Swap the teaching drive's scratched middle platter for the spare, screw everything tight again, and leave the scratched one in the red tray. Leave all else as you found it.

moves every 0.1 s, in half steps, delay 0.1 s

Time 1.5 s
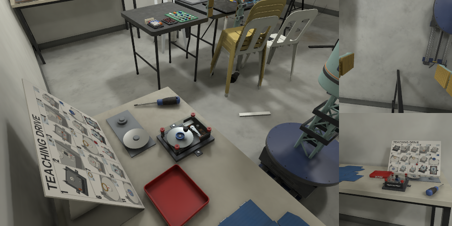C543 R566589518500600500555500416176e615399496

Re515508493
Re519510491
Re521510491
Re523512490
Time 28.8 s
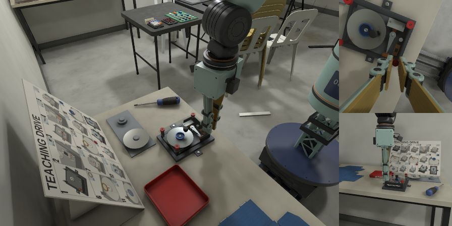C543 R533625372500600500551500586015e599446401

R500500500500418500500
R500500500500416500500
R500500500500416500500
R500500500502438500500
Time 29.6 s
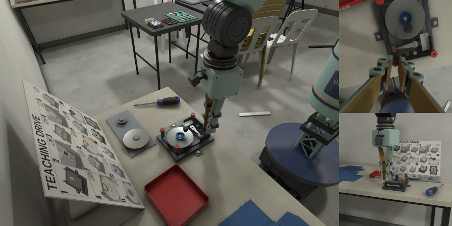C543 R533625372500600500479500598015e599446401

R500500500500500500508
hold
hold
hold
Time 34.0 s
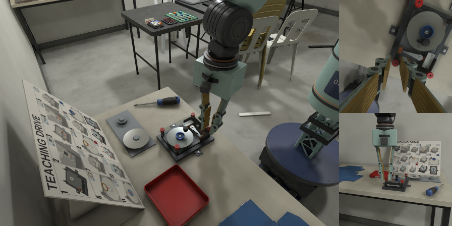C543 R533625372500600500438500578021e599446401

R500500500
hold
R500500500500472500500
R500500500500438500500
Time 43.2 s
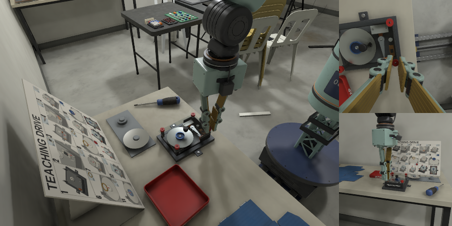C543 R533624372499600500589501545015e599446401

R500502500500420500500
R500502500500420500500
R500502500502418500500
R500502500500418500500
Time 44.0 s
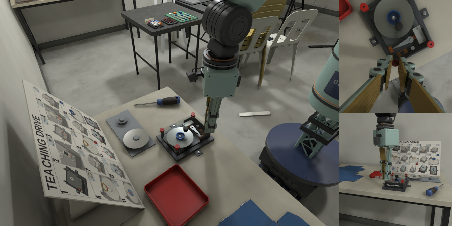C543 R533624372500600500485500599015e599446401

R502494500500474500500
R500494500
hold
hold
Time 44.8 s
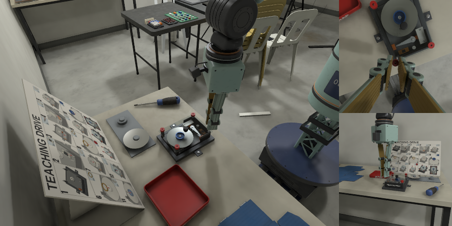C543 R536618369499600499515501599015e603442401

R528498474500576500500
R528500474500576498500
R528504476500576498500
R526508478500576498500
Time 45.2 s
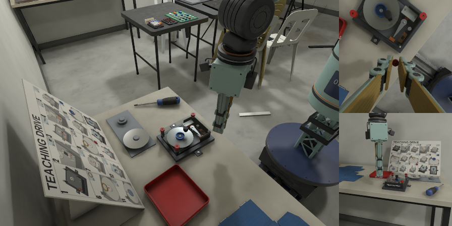C543 R541619365499600500560500580015e606440397

R524512480498578498500
R521520482498580498500
R519528485498582500500
R515532487500582500500
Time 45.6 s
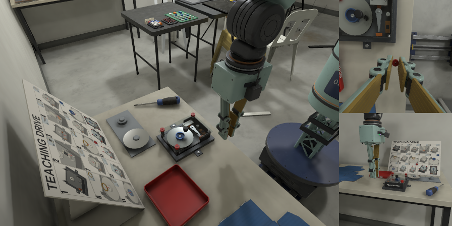C543 R546623361500600500595500532015e607442393

R511536491500580500500
R507540492500580500500
R504544496500572500500
R502544498498560500500
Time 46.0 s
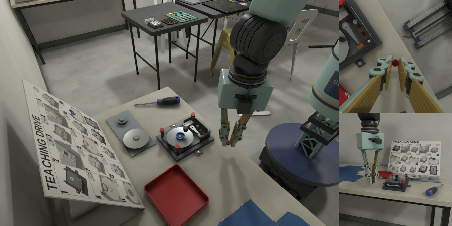C543 R548631359500600501597500475015e604447390

R500536500498538502500
R500524502
R500510500
R500502500500500500513
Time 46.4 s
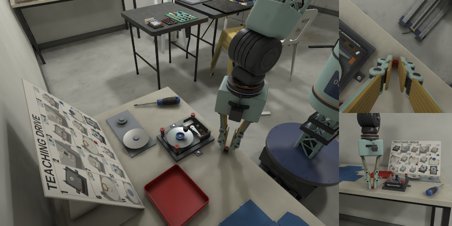C543 R548636359499600500591500459015e601451389

hold
R500502500
hold
hold
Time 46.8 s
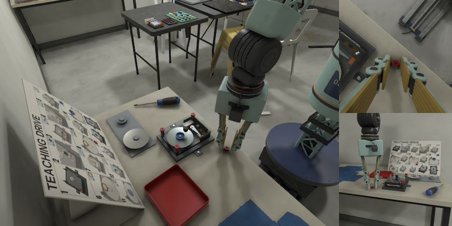C543 R548637359500600500591500459028e601451388

hold
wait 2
R500476500500508500500
R496450502500522500503
R482428505500546500500
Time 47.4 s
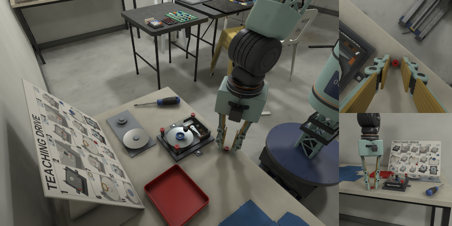C543 R548634359500600500589500455028e603447390

R465430507500566498500
R445444512500576498500
R435466515500580498500
R427488517500582500500
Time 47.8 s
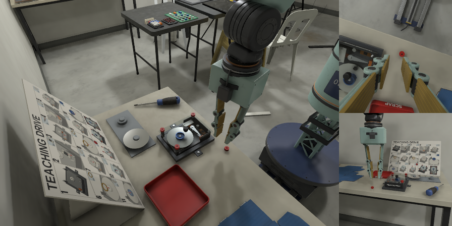C543 R539620361500600500558500419031e604444395

R427498517500580500500
R427502517500580502500
R427502517500580502500
R429500517500580502500
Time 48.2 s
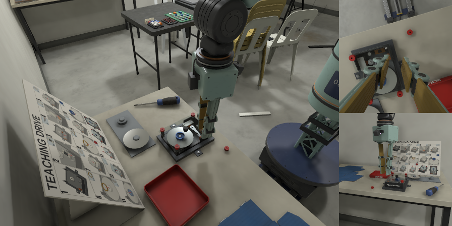C543 R522619365501600500494500400031e597450399

R427500517500580502500
R424500519500580502500
R420502518500578502500
R418502518502576504500
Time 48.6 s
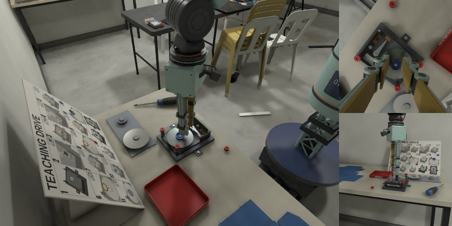C543 R508619368501600500445500416031e589459402

R420502518502568504500
R441506514500550504500
R461510507500530504500
R482508503500512504500
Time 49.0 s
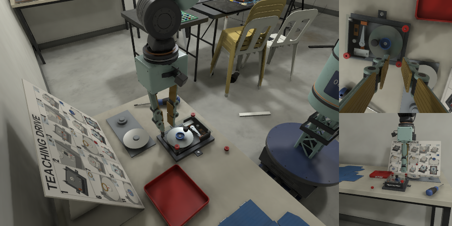C543 R493620372501600500415501448031e582467404

R494504502
hold
R500500500500500502500
hold
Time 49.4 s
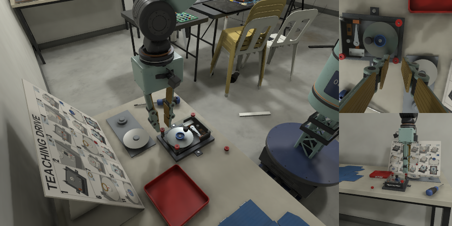C543 R492620372500600500413500450031e582467404

R500502500
R500512500
R500522500
R500524500
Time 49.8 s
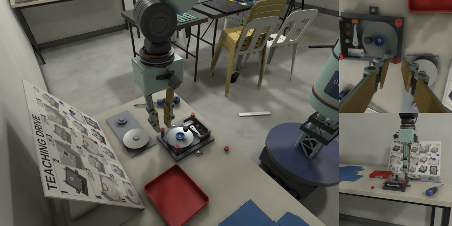C543 R492623372500600500413500450031e582468404

R502516500
R502508500
R500504498
hold
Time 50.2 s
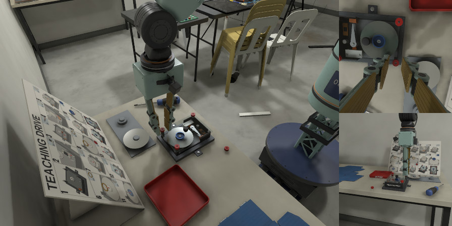C543 R492625372500600500413500450031e581470403

R500500500500500500477
hold
hold
hold
hold
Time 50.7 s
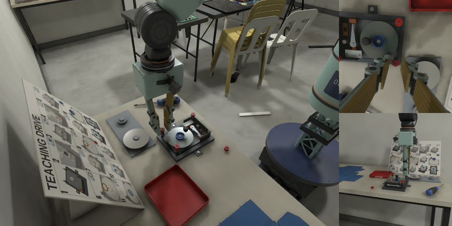C543 R492625372500600500413500450016e581469403

hold
hold
hold
R500500500500466500500
R500500500500432500500
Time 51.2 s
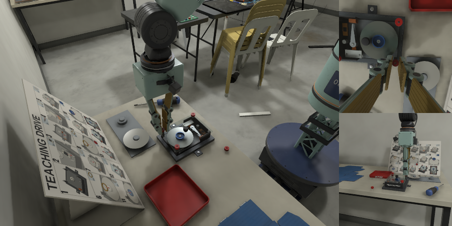C543 R492625372500600500414500448015e581469403

R500500500500416500500
R500500500500416500500
R500500500500418500500
R500500500500418500500
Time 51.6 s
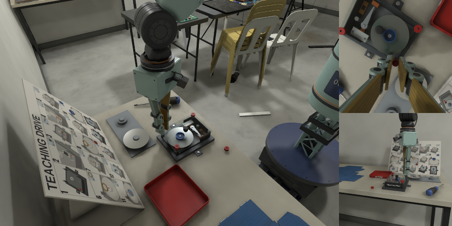C543 R492625372500600500459500409015e581470404

R500500500500416500500
R500500500500416500500
R500500500500418500500
R500500500500418500500
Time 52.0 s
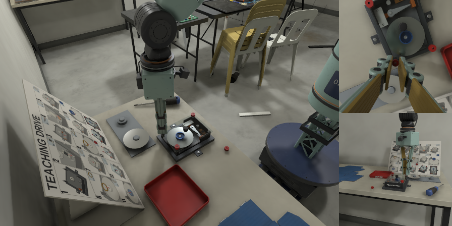C543 R492625372500600500520500402015e581470404

R500500500500416500500
R500500500500416500500
R500500500500418500500
R500500500500418500500
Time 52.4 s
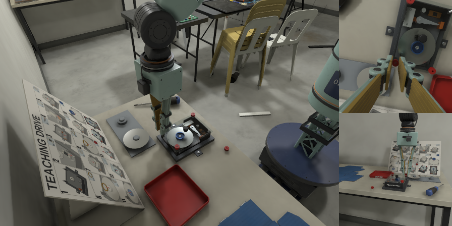C543 R492625372500600500573500432015e581470404

R500500500500416500500
R500500500500416500500
R500500500500416502500
R500500500500418502500
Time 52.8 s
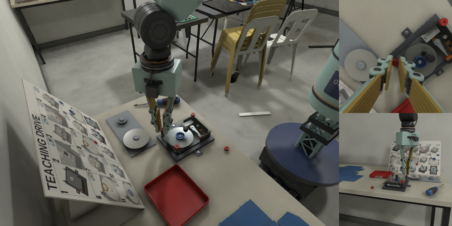C543 R492625372500600500599500487015e581470404

R500500500500418500500
R500500500500418500500
R500500500500416500500
R500502500500416500500
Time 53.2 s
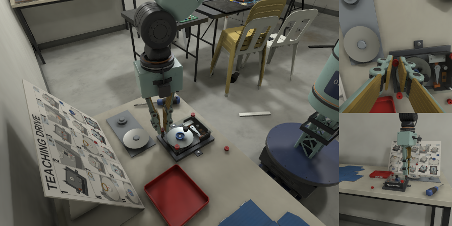C543 R492625372500600500589500546015e581470404

R500502500500416500500
R500502500500418500500
R500502500500418500500
R500502500500418500500
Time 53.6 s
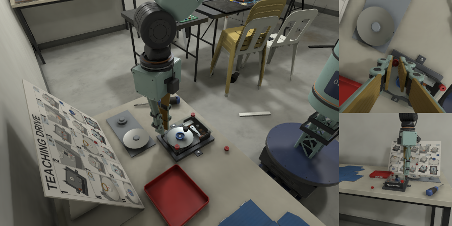C543 R492625372500600500545500589015e581470404

R500502500500416500500
R500502500500422500500
R500502500500452500500
R500502500500482500500
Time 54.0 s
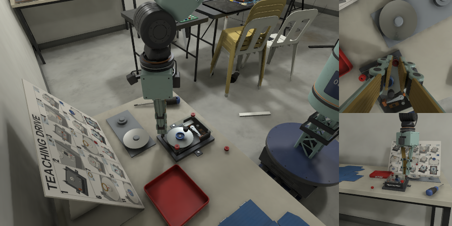C543 R492625372500600500489500599015e581470403

hold
hold
R500502500500502500510
R500502500500502500508
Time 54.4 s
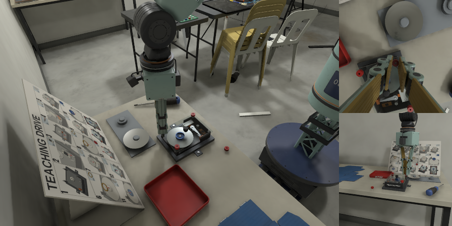C543 R492625372500600500486500599015e581470403

hold
hold
R500498500500506500500
R500498500500534500500
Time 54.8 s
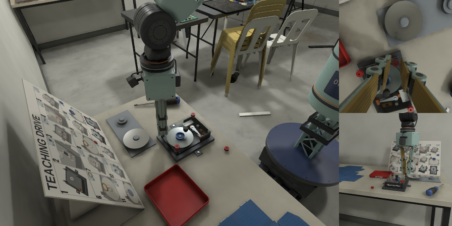C543 R492625372500600500488500599023e581470403

R500500500500566500500
R500500500500582500500
R500500500500584500500
R500500500500584500500
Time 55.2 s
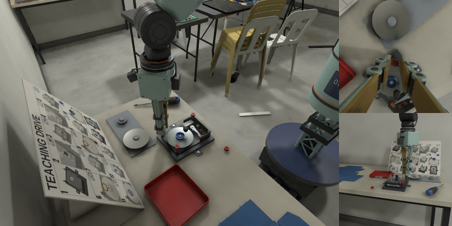C543 R492625372500600500541500591023e581470404

R500500500500584500500
R500500500500584500500
R500500500500582500500
R500500500500582500500
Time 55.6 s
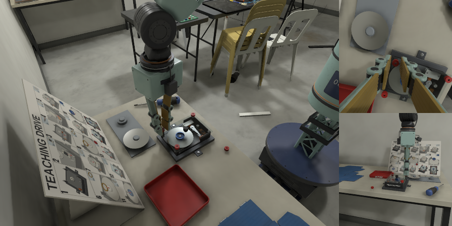C543 R492625372500600500586500551023e581470404

R500500500500582500500
R500500500500584500500
R500500500500584500500
R500500500500584500500
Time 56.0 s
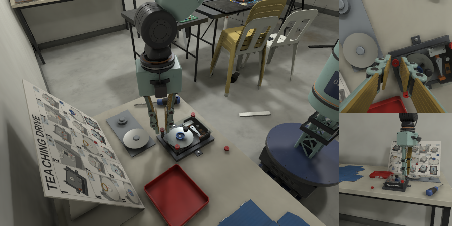C543 R492625372500600500600500499023e581470404

R500500500500582500500
R500500500500582500500
R500500500500582500500
R500500500500584500500
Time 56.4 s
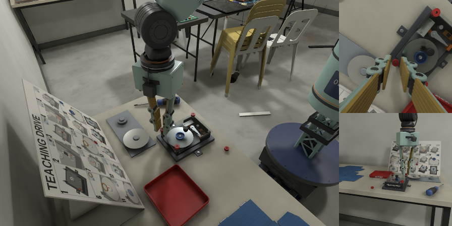C543 R492625372500600500581500441023e581469404

R500500500500584498500
R500500500500582498500
R500500500500582500500
R500500500500584500500
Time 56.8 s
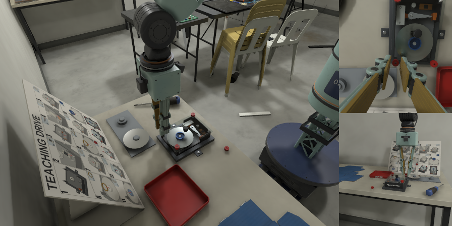C543 R492625372500600500532500405023e581470403

R500500500500584500500
R500500500500584500500
R500500500500582500500
R500500500500582500500
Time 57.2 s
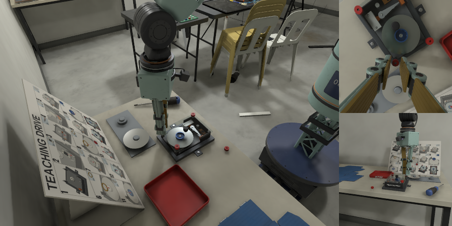C543 R492625372500600500470500405023e581470403

R500500500500584500500
R500500500500584500500
R500500500500582500500
R500500500500582500500
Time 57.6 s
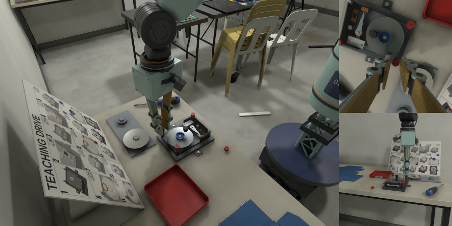C543 R492625372500600500420500440023e581470403

R500500500500584500500
R500500500500584500500
R500500500500584500500
R500500500500582500500
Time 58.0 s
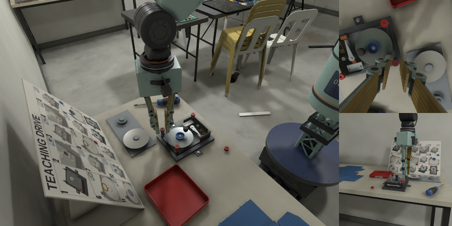C543 R492625372500600500400500497023e581470403

R500500500500582500500
R500500500500584500500
R500500500500584500500
R500500500500582500500
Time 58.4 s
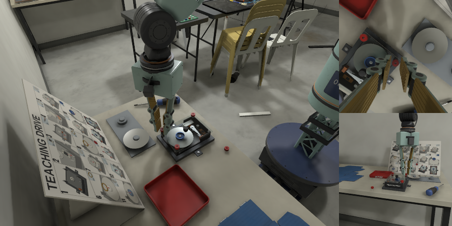C543 R492625372500600500422500562023e581470404

R500500500500572500485
R500500500500542500500
hold
hold
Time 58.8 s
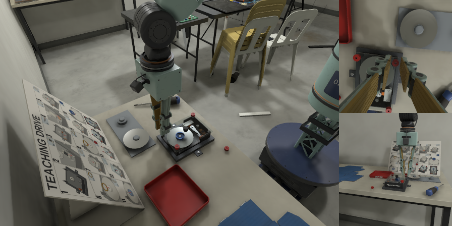C543 R492625372500600500447500585017e581470404

hold
R500500500500500500500
R500500500500490500500
R500500500500458500500
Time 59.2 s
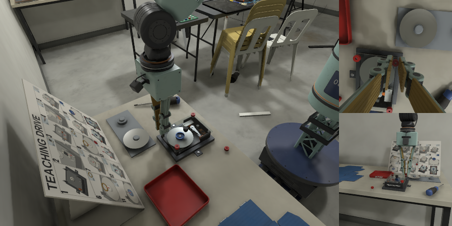C543 R492625372500600500445500583015e581470404

R500500500500430500500
R500500500500418500500
R500500500500418500500
R500500500500418500500
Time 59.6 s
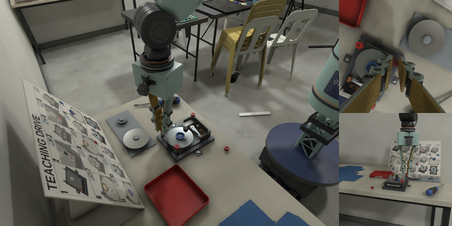C543 R492625372500600500409500541015e581470404

R500500500500416502500
R500500500500416502500
R500500500500418500500
R500500500500418500500
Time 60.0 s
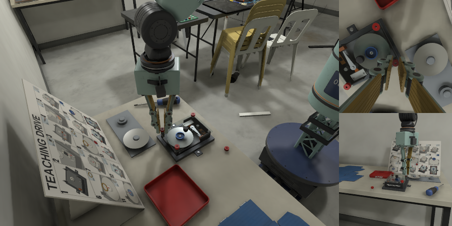C543 R492625372500600500401500488015e581470404

R500500500500416500500
R500500500500416500500
R500500500500416500500
R500500500500418500500
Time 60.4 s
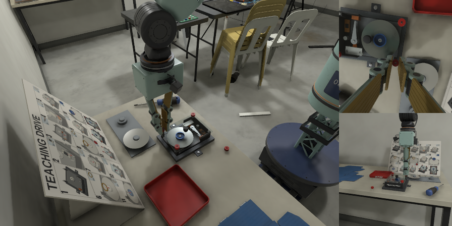C543 R492625372500600500432500427015e581470404

R500500500500418500500
R500500500500416500500
R500500500500416500500
R500500500500418500500
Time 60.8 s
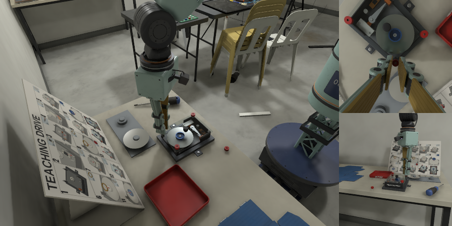C543 R492625372500600500487500401015e581470404

R500500500500418502500
R500500500500416502500
R500500500500416500500
R500500500502416500500
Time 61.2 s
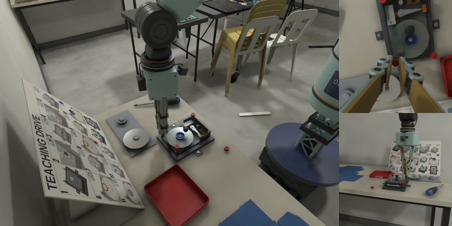C543 R492625372500600499547500412015e581469404

R500500500502416500500
R500500500500418500500
R500500500500418500500
R500500500500416500500
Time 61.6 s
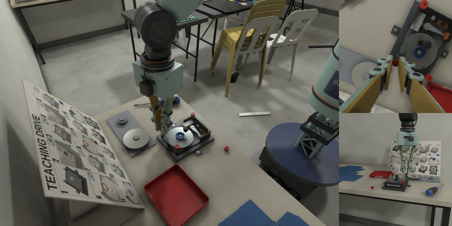C543 R492625372500600500586500448015e581470404

R500500500500416500500
R500500500500418500500
R500500500500418500500
R500500500500416500500
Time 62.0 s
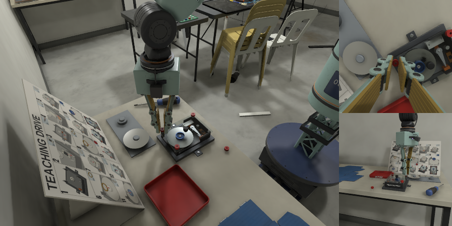C543 R492625372500600500600500508015e581470404

R500500500500416500500
R500500500500416500500
R500500500500416500500
R500500500500418500500
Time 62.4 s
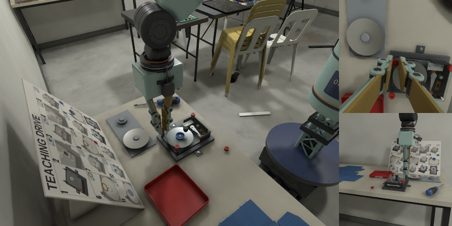C543 R492625372500600500576500565015e581470403

R500500500500418500500
R500500500500416500500
R500500500500416500500
R500502500500418500500
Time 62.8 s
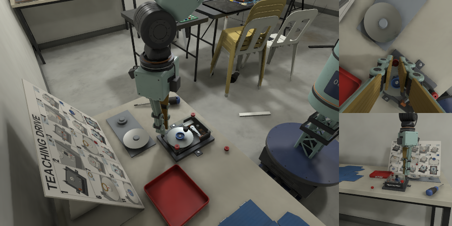C543 R492625372500600500525500597015e581470403

R500502500500432500500
R500502500500464500500
hold
hold
